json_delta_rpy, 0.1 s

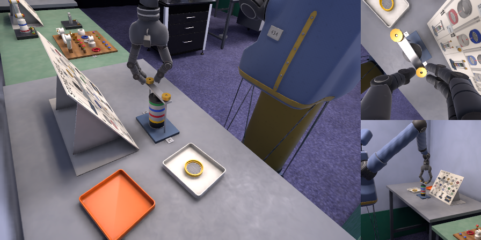R 681 -117 1004, -1 1 -100, 82 -58 -1, 24, tips 0 -24 177, 15 21 178, -15 24 178. Base. Camera 968 431 1347, -47 -60 -65, -82 56 8

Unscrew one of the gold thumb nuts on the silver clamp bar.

{"arm": {"position": {"x": 0.5, "y": 0.5, "z": 0.0}, "rotation": {"roll": 0.1, "pitch": 0.0, "yaw": -10.2}, "grip": 0.20}}
